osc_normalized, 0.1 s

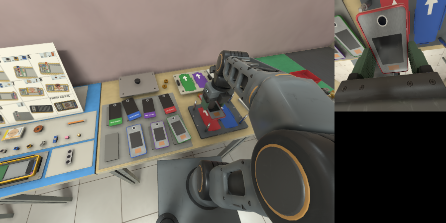R 338 -52 131, 0 1 -100, 17 -98 -1, 64. Base. Head -4 54. Camera 12 161 548, 58 -4 -81, -7 -100 0

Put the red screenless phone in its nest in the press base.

[0.003, -0.016, -0.123, 0.000, 0.000, 0.000, -0.23, 0.000, 0.000, 0.000, 0.000, 0.000]
